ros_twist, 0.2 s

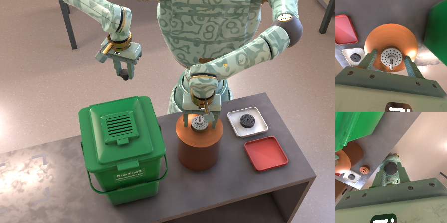R 424 -269 274, 0 1 -100, -31 -95 -1, 32. L 541 -26 177, 0 -1 -100, -1 -100 1, 76. Base. Camera 1278 -61 1131, -63 -6 -77, -6 100 -2

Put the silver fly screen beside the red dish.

right_twist: {linear: {x: 0.000, y: 0.000, z: 0.000}, angular: {x: 0.00, y: 0.00, z: 0.00}}
right_gripper: {position: 0.022}
left_twist: {linear: {x: -0.002, y: -0.001, z: -0.004}, angular: {x: -0.02, y: -0.05, z: 0.00}}
left_gripper: {position: 0.047}
cmd_vel: {linear: {x: 0.000, y: 0.000}, angular: {z: 0.00}}
